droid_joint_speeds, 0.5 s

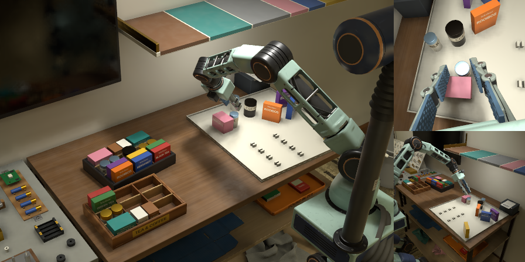R joints -26 49 -26 79 -26 52 99, 660 -70 121, 18 -61 -77, -96 -28 0, 44. Torso joints 251. Base. Camera -628 1072 1163, 66 -50 -56, -59 -81 3

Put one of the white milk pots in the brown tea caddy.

[0.03, 0.08, 0.00, -0.02, 0.01, -0.04, 0.03, 0.68, 0.000, 0.000, 0.000, 0.000]
